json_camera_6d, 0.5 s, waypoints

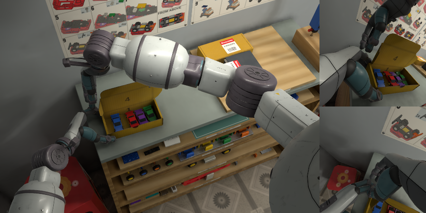R -238 -21 1176, -5 89 46, -30 -45 84, 32, tips 21 32 153, 30 84 155, 6 84 155. L -188 68 1201, 76 7 64, 34 80 -49, 88, tips 22 -4 153, 30 -112 155, 6 -112 155. Base. Camera 1863, 0 -56 -83
{"right": {"position": [-0.238, -0.021, 1.176], "rotation": [-0.954, 0.091, -0.287, -0.297, -0.450, 0.842], "gripper": 0.032, "thumb": [0.021, 0.032, 0.153], "index": [0.030, 0.084, 0.155], "middle": [0.006, 0.084, 0.155]}, "left": {"position": [-0.188, 0.068, 1.201], "rotation": [0.545, -0.597, -0.588, 0.345, 0.799, -0.492], "gripper": 0.088, "thumb": [0.022, -0.004, 0.153], "index": [0.030, -0.112, 0.155], "middle": [0.006, -0.112, 0.155]}, "base": [0.000, 0.000, 0.000]}

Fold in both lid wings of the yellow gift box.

{"right": {"position": [-0.217, -0.012, 1.158], "rotation": [-0.933, 0.131, -0.336, -0.326, -0.706, 0.629], "gripper": 0.017, "thumb": [0.021, 0.039, 0.153], "index": [0.030, 0.073, 0.155], "middle": [0.006, 0.076, 0.155]}, "left": {"position": [-0.188, 0.068, 1.201], "rotation": [0.548, -0.595, -0.588, 0.345, 0.801, -0.490], "gripper": 0.073, "thumb": [0.022, -0.011, 0.153], "index": [0.029, -0.109, 0.154], "middle": [0.006, -0.108, 0.154]}, "base": [0.000, 0.001, 0.000]}
